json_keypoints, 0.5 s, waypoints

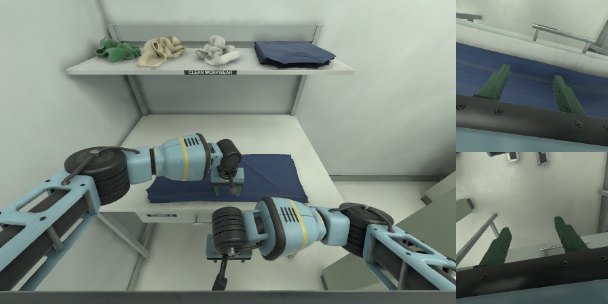R 278 -4 856, 1 -1 -100, 0 100 -1, 70. L 499 1 862, 0 0 -100, 0 100 0, 69. Base. Head 0 43. Camera 135 0 1415, 73 0 -68, 0 -100 0
{"right": {"points": [276.4, -2.4, 976.4, 277.5, -48.4, 856.9, 277.6, 41.3, 856.0]}, "left": {"points": [498.0, 1.3, 981.7, 498.6, 45.6, 861.6, 498.6, -43.6, 861.8]}, "base": [0.0, 0.0, 0.000], "head": [-0.001, 0.750]}

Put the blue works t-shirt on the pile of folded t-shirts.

{"right": {"points": [277.8, -2.6, 976.1, 278.8, -49.0, 856.6, 278.9, 41.4, 855.7]}, "left": {"points": [499.2, 1.3, 981.2, 499.9, 45.7, 861.1, 499.8, -43.5, 861.3]}, "base": [87.6, 0.0, 0.000]}
